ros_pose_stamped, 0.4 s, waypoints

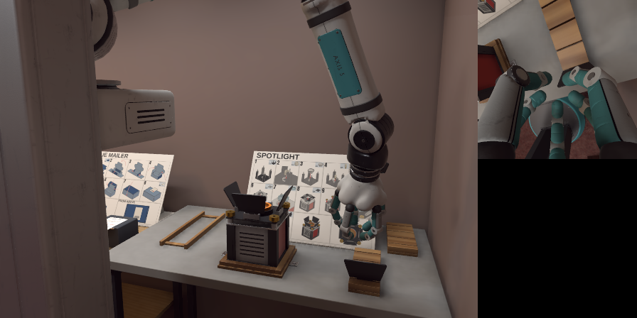R 453 -399 958, 38 10 -92, -90 -21 -39, 34, tips 0 -26 147, 24 -8 146, 14 20 146, -15 20 146, -24 -7 147. Base. Camera -399 -443 1262, 92 36 -17, 36 -93 -1
pose: {position: {x: 0.4533, y: -0.3989, z: 0.9582}, orientation: {x: -0.769, y: 0.607, z: -0.120, w: 0.161}}
gripper: {position: 0.0342}
thumb: {thumb_x: 0.0000, thumb_y: -0.0257, thumb_z: 0.1468}
index: {index_x: 0.0236, index_y: -0.0076, index_z: 0.1464}
middle: {middle_x: 0.0143, middle_y: 0.0200, middle_z: 0.1462}
ring: {ring_x: -0.0146, ring_y: 0.0203, ring_z: 0.1461}
little: {little_x: -0.0237, little_y: -0.0075, little_z: 0.1468}
base: {forward: 0.0000, left: 0.0000, turn_left: 0.000}

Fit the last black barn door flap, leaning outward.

pose: {position: {x: 0.4439, y: -0.4222, z: 0.9079}, orientation: {x: -0.694, y: 0.695, z: -0.134, w: 0.131}}
gripper: {position: 0.0344}
middle: {middle_x: 0.0144, middle_y: 0.0203, middle_z: 0.1463}
ring: {ring_x: -0.0153, ring_y: 0.0204, ring_z: 0.1462}
little: {little_x: -0.0237, little_y: -0.0067, little_z: 0.1469}
base: {forward: -0.0002, left: 0.0002, turn_left: 0.000}
